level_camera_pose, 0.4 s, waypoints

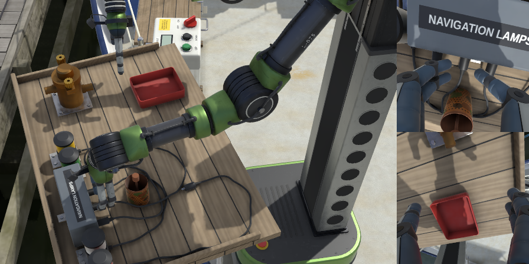R -241 1103 1297, -4 100 -6, -17 5 98, 126, tips 0 -75 146, 12 74 147, -12 74 147. L -248 1167 814, -9 99 -12, -47 6 88, 34, tips 0 26 145, 12 -25 146, -12 -25 147. Base. Camera 1241, 0 75 66, 100 0 0
R440776574496600494483505598126t500500500i500500500m500500500 L438792453491599488453506588034t500500500i500500500m500500500 B500500500

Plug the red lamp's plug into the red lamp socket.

R440776574495600494483505598126 L448777457453582467450506586043t500505500i500495500m500496500
